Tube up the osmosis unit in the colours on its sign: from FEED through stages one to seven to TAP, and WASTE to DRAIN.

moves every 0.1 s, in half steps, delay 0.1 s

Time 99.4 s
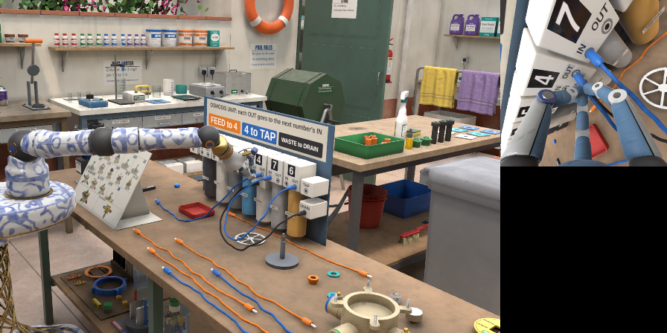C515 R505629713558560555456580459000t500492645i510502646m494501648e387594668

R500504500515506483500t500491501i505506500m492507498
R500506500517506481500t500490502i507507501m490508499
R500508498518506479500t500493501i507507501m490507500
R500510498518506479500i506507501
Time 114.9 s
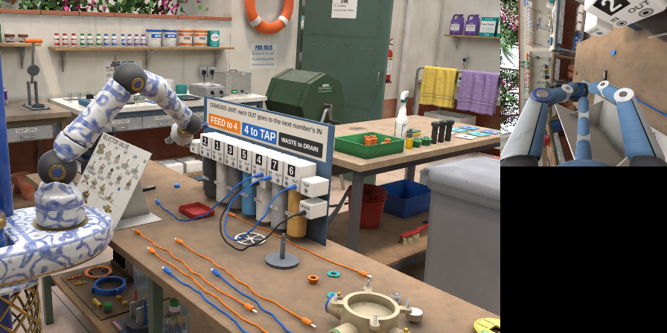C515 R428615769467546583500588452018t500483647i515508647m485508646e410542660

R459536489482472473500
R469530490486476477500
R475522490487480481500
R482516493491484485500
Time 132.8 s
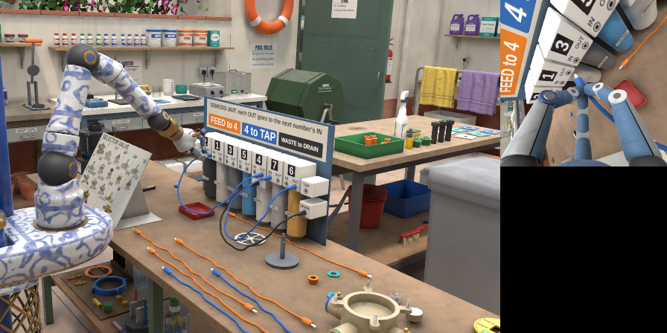C515 R464621740558558557458582460002t500493645i509504647m490504647e377532672

R569534461507502490500
R552532478
R537526489502500496500
R518514495
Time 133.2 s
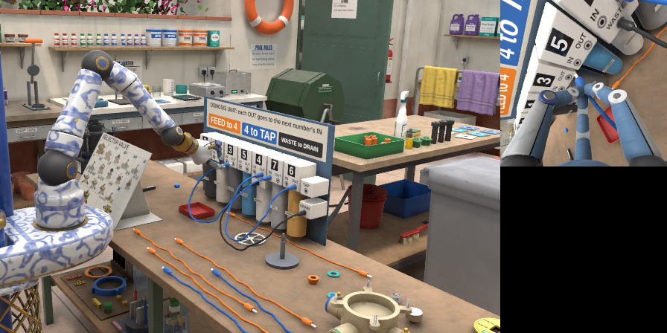C515 R478628733562552558462585464002t500493645i509504647m490504647e385538678

hold
hold
hold
hold
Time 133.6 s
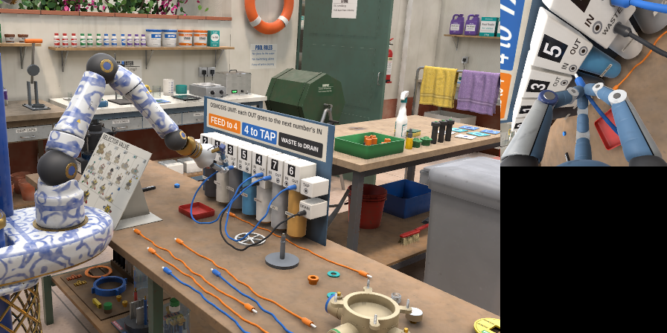C515 R479629733563551559463586465002t500493645i509504647m490504647e386538679

R500500500
R502500502
R509500509500502502500
R515502513
R515502511
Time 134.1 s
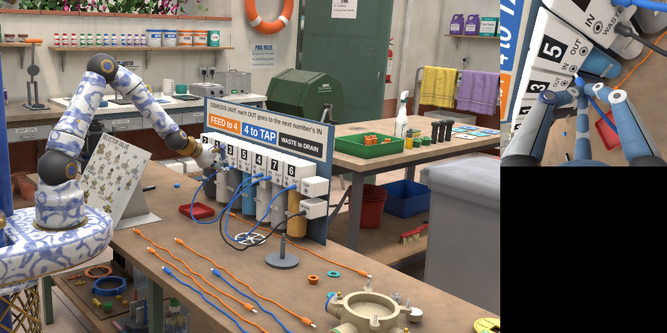C515 R481629734563552558462586465002t500493645i509504647m490504647e387539680

R511500509
R510498507
R509498509
R509500509
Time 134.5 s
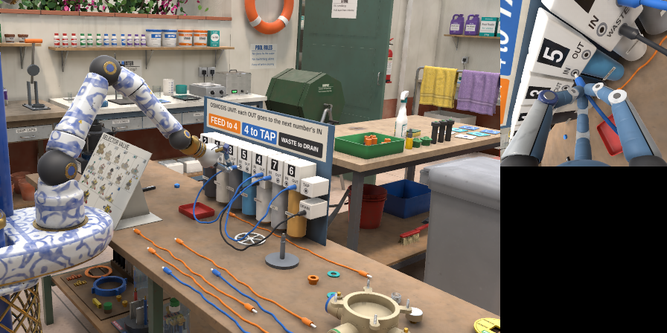C515 R483629736563552558462586465002t500493645i509504647m490504647e388540681

R510498507
R512498507
R513498509
R515500511
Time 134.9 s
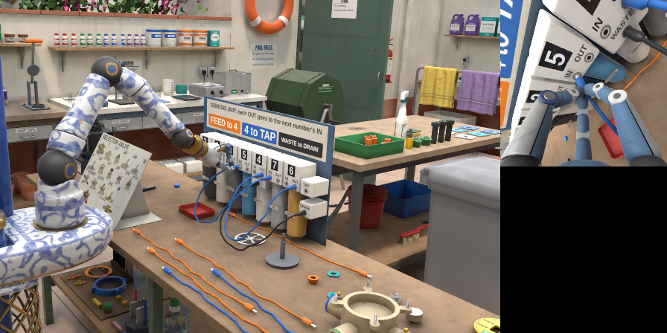C515 R485629737563552558462585465002t500494645i509504647m491504647e389541681

R517500513
R517498513
R521500518
R523500520
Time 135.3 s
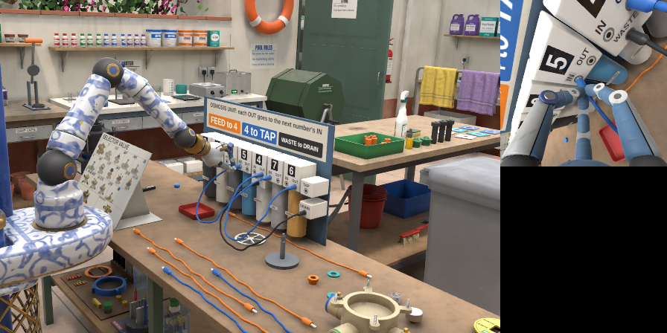C515 R487629738563552558461585465003t500495644i509507647m490506647e391542682

R523500520
R517502513
hold
hold
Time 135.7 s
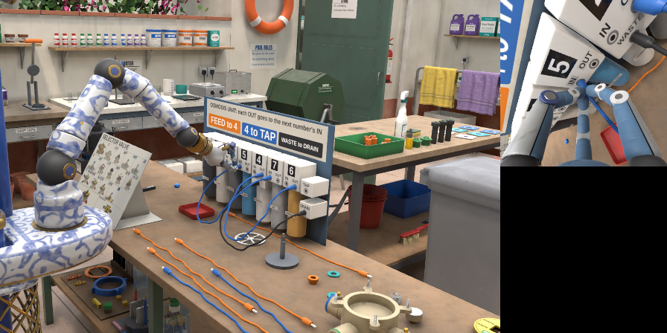C515 R488628739562553558461585464004t500495644i509508647m489506647e392542682

hold
R506502506
R498502500
R492504495t500497501i495495497m507497497
R490502493t500492502i501500499m500501499
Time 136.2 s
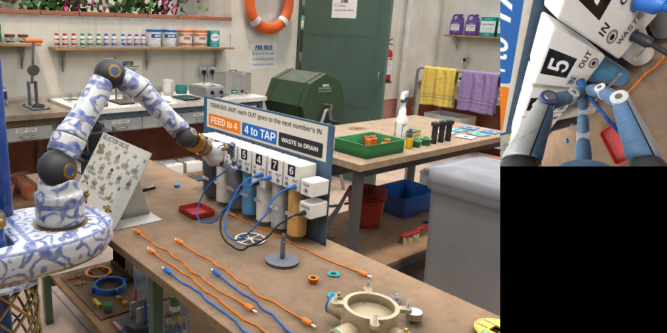C515 R487628739563552558461585465003t500494644i510506647m490504647e391542682

R488494493t500490502i505503500m496505500
R491484491t500492501i506505500m494506500
R499472482500502500500
R512462473498504500500m498501500
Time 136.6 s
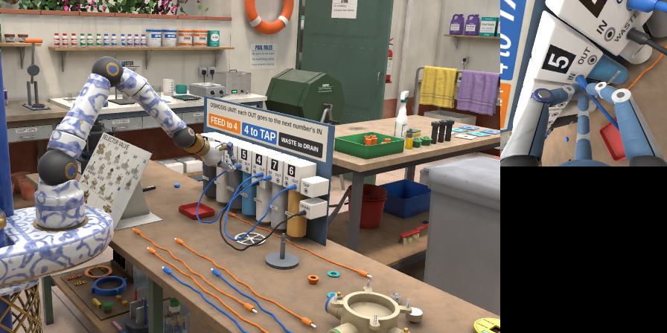C515 R485626737563552558462586465016t500484646i514508646m487508646e389539679

R527450460496510498500
R540440449494518498500
R549434433490526499500
R552432420488532499500i499500500
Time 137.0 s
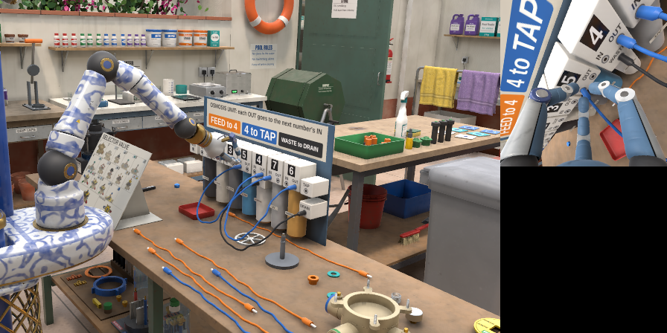C515 R492616728569553550459585466018t500483646i515509646m485508646e387534671

R549436413486540499500
R541442413482544503500
R530454416481548507500
R522466415481550509500
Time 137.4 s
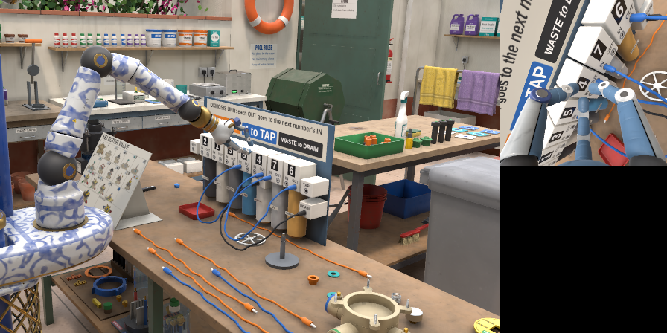C515 R502603709578558522449581470018t500483646i515509646m485508646e386531664

R512478423481552511500
R501488430483552515500
R493496435485554517500
R488506439486554521500
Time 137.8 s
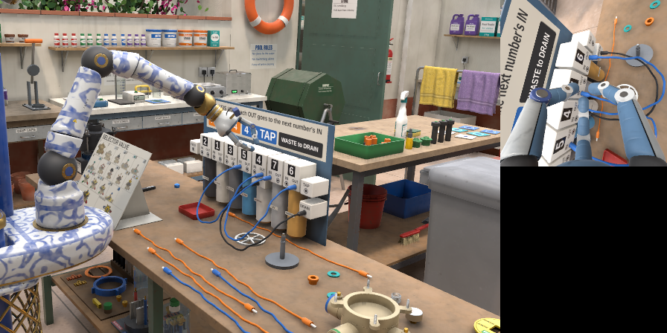C515 R504599691574565486433572483018t500483646i514509646m485508646e388533667

R482514445488554523500e533530543
R478520448490554523500
R473524454492556523500
R471530456496556526500
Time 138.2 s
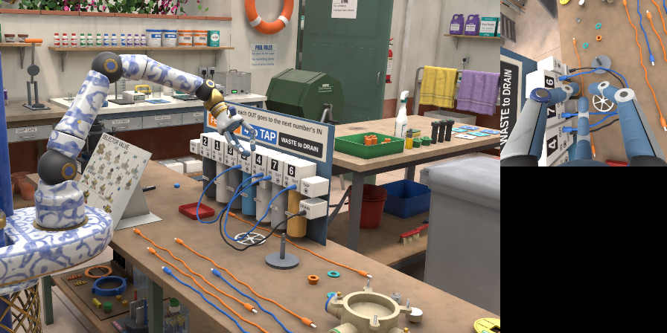C515 R499601678552573456420560507018t500483646i514509646m485508646e395540675

R469536458500554526500
R467538461500554528500
R464542465502554528500
R464546469506554527500
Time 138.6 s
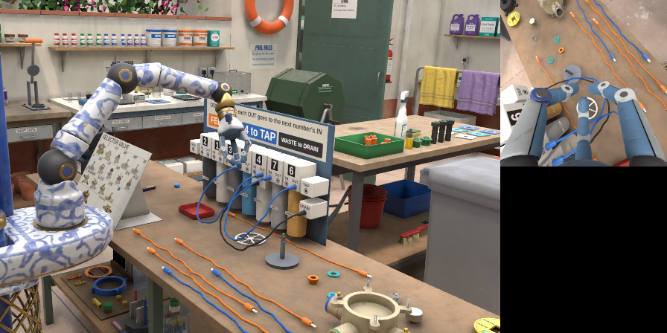C515 R491608669516580442419545539018t500483646i514509646m485508646e407549678

R462550471510554527500
R460552473512554527500
R460554475512554525500
R457556479514554523500
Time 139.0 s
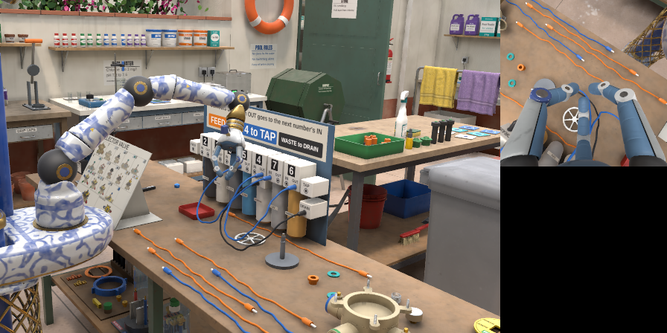C515 R482619663479583448434527570018t500483646i514509646m485508646e418557674

R457558483518554523500
R459558485520554522500
R459560485523554520500
R459562489525552520500e525512464
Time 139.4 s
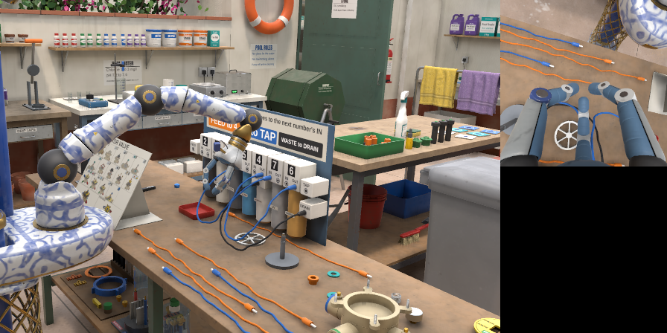C515 R472631660450582473464509593018t500483646i514509646m485508646e425561667

R458564493525552518500e521510465
R460566497525552514500e519506461
R462566499527552512500e515502457
R464566503529550510500e515504457
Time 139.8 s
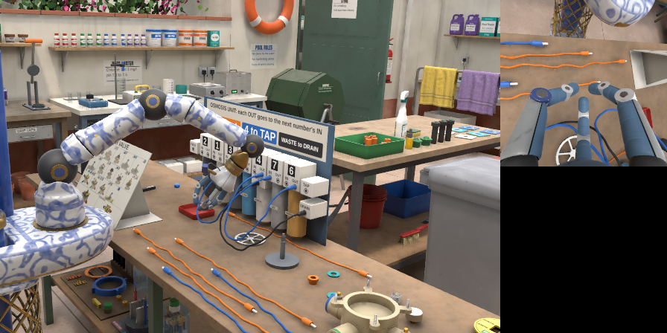C515 R463644660437577509501489599018t500483646i514509646m485508646e429562659

R465570509531550508500e515506457
R469570514530548504500
R477566516526544502500
R483558519522536500500
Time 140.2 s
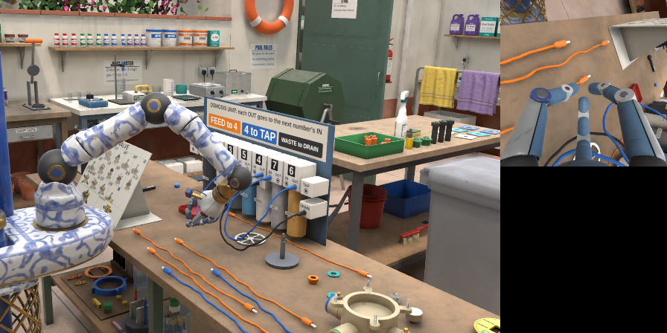C515 R456659664443567547536469588018t500483646i514509646m485508646e433564650

R489548517516524499500
R493538514510516499500
R497522508
R500508504
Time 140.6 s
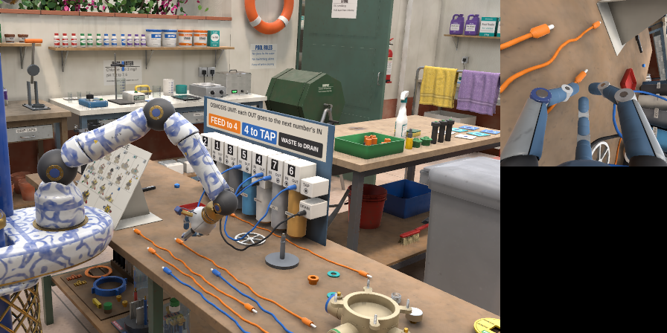C515 R454668667452561563550461577018t500483646i514509646m485508646e435568647

hold
hold
R491510507
R485520515500498500500
